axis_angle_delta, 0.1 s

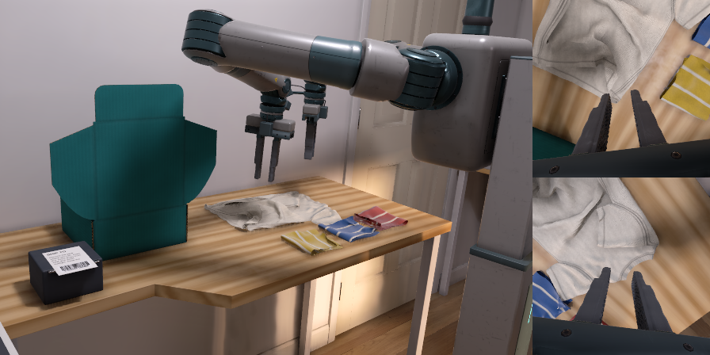R 554 -58 172, 1 0 -100, 49 -87 1, 32. L 505 204 155, 5 2 -100, -91 -41 -5, 29. Base. Camera -434 1235 547, 64 -71 -27, -73 -68 6

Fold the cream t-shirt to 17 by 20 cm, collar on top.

right position: -3.8 0.4 -2.3; rotation: 0.01 0.05 1.00 11.5
left position: 0.5 1.0 -2.5; rotation: 0.20 0.06 -0.98 11.8; gripper: 2.4
base: 0.0 0.0 0.0
